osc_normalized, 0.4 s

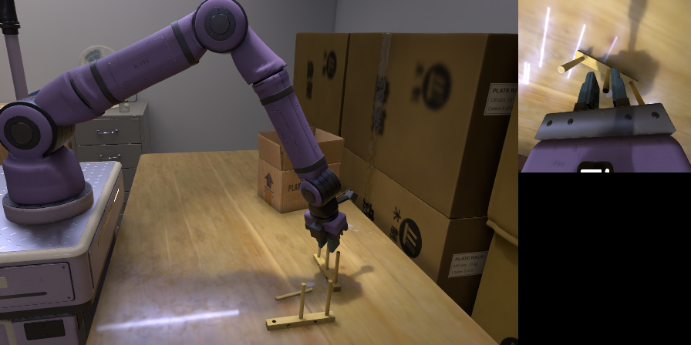R 912 -167 94, 28 20 -94, 59 -81 0, 22. Camera 546 -993 605, 19 92 -34, 98 -20 2

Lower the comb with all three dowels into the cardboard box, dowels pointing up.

[0.002, 0.002, 0.072, 0.000, 0.000, 0.000, 1.00]
